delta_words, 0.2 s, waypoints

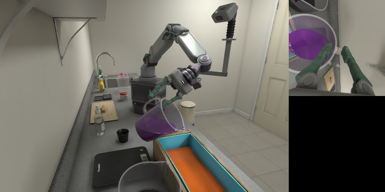R 36 189 505, -80 51 -32, -58 -80 18, 28. Camera 459, -1 32 95, 100 2 0

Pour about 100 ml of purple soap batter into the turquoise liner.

R right 5 down 1 near 2 tipaway 1 tipleft 3 close 28
